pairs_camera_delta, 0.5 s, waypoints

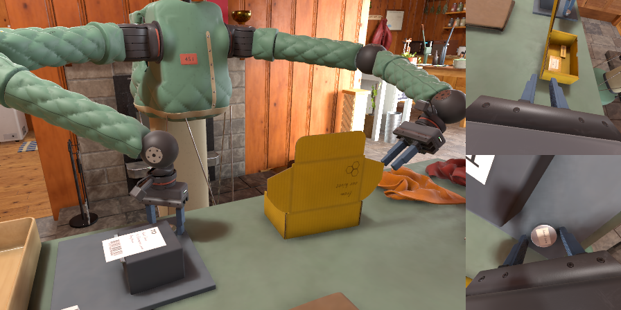R -167 183 813, 1 94 34, -97 -7 22, 64. L 408 20 830, -72 69 0, -28 -29 91, 26. Base. Camera 470, -1 -94 -33

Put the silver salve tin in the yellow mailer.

R: position x=-1 y=+2 z=+1 rotation rx=-0.2 ry=+0.1 rz=-0.1 grip=-20 | L: position x=+0 y=+0 z=+0 | base forward=+0 left=+0 turn_left=+0.0
